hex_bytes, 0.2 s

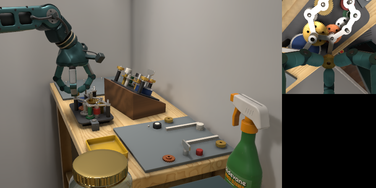R -197 309 899, 1 100 0, -77 1 -63, 19, tips 0 -18 136, 15 9 136, -15 9 136. Base. Camera 379, 0 32 95, 100 -1 0

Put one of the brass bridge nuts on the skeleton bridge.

7FF7FF8267FE8007F2F82800800800800800800800800800800800800
